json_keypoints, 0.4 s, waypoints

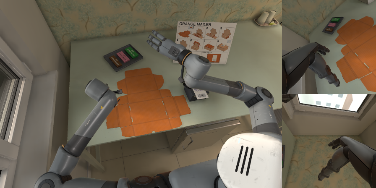R 644 9 1435, 92 -3 -39, 23 84 49, 96, tips 17 -13 122, 29 106 123, 6 107 125, -18 107 121. L 545 305 1211, -13 0 -99, -99 0 13, 96, tips 17 13 122, 29 -106 123, 6 -107 125, -18 -107 121. Base. Camera 78 243 1938, 53 -14 -84, -23 -97 2
{"right": {"points": [534.0, 11.9, 1482.1, 630.7, -39.9, 1406.4, 657.8, 57.6, 1463.2], "thumb": [16.9, -12.8, 121.9], "index": [29.1, 106.0, 123.5], "middle": [5.6, 107.0, 124.6], "ring": [-18.0, 106.9, 121.1]}, "left": {"points": [561.0, 305.3, 1329.6, 487.5, 305.5, 1218.4, 602.5, 305.4, 1202.9], "thumb": [16.9, 12.7, 121.9], "index": [29.1, -106.0, 123.5], "middle": [5.6, -106.9, 124.6], "ring": [-18.0, -107.0, 121.0]}, "base": [0.0, 0.0, 0.000]}

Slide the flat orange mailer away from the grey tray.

{"right": {"points": [573.3, -62.3, 1442.2, 590.0, -106.0, 1317.4, 678.9, -46.8, 1362.5], "thumb": [16.8, -12.7, 121.9], "index": [29.1, 105.9, 123.5], "ring": [-18.0, 106.8, 121.1]}, "left": {"points": [561.1, 304.4, 1329.6, 487.7, 305.2, 1218.3, 602.7, 305.3, 1203.0]}}
